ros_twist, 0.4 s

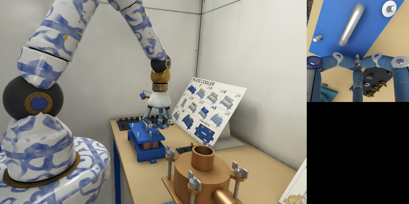R 452 56 959, 0 0 -100, 96 -28 0, 16, tips 0 -16 132, 13 7 133, -14 8 133. Base. Camera 53 -462 1232, 56 79 -25, 82 -57 2

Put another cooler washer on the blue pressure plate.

twist: {linear: {x: -0.001, y: 0.002, z: -0.024}, angular: {x: 0.00, y: 0.00, z: 0.00}}
gripper: {position: 0.001}
thumb: {thumb_x: 0.000, thumb_y: 0.000, thumb_z: 0.000}
index: {index_x: 0.000, index_y: 0.000, index_z: 0.000}
middle: {middle_x: 0.000, middle_y: 0.000, middle_z: 0.000}
cmd_vel: {linear: {x: 0.000, y: 0.000}, angular: {z: 0.000}}
